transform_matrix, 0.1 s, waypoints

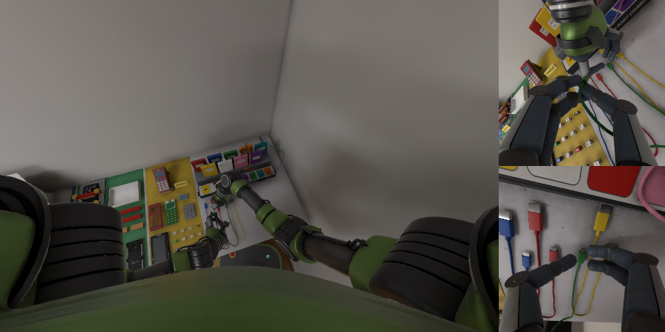R 368 142 16, 2 -4 -100, 60 -80 4, 13, tips 0 -16 129, 12 15 131, -12 14 131. L 268 166 129, 78 26 -57, -19 -77 -61, 0, tips 0 6 142, 12 -8 146, -12 7 142. Base. Head 3 62. Camera 96 5 953, 47 2 -88, 5 -100 0
right matrix: 0.803 0.595 0.020 0.368 0.595 -0.802 -0.040 0.142 -0.008 0.045 -0.999 0.016; gripper: 0.013; thumb: 0.000 -0.016 0.129; index: 0.012 0.015 0.131; middle: -0.012 0.014 0.131
left matrix: 0.602 -0.191 0.776 0.268 -0.584 -0.767 0.264 0.166 0.545 -0.612 -0.573 0.129; gripper: 0.000; thumb: 0.000 0.006 0.142; index: 0.012 -0.008 0.146; middle: -0.012 0.007 0.142
base: 0.000 0.000 0.000
head: 0.049 1.080

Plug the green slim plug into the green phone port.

right matrix: 0.797 0.603 0.036 0.369 0.604 -0.795 -0.059 0.142 -0.007 0.069 -0.998 0.001
left matrix: 0.602 -0.191 0.775 0.268 -0.584 -0.767 0.264 0.166 0.544 -0.612 -0.573 0.129; thumb: 0.000 -0.020 0.125; index: 0.012 0.023 0.126; middle: -0.012 0.025 0.129
head: 0.048 1.079
